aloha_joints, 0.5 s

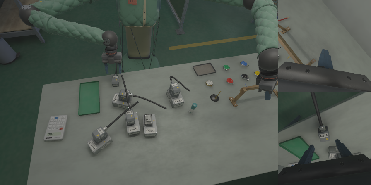R joints 93 49 -95 124 -109 81 -105, 701 -149 99, 34 1 -94, -3 100 0, 69. L joints 106 55 -105 76 70 -81 72, 958 617 225, 32 39 -86, 77 -64 0, 0. Torso joints 561. Camera 1344 15 875, -53 -1 -85, 0 100 -1
[1.858, 0.965, -1.826, 1.323, 1.226, -1.408, 1.252, 0.00, 1.631, 0.851, -1.661, 2.160, -1.908, 1.410, -1.830, 0.63, 0.561]

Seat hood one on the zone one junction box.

[1.858, 0.965, -1.826, 1.323, 1.226, -1.408, 1.252, 0.00, 1.614, 0.842, -1.668, 2.141, -1.926, 1.400, -1.827, 0.63, 0.560]
